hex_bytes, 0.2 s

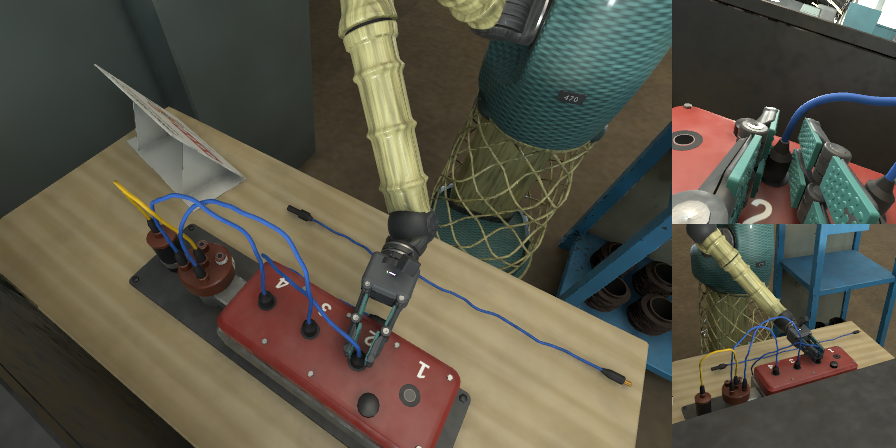R 44 546 166, -42 12 -90, -91 0 42, 21. Camera 1566, 1 81 59, 100 -1 0

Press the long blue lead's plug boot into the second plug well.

86B8017F8800800800E9F
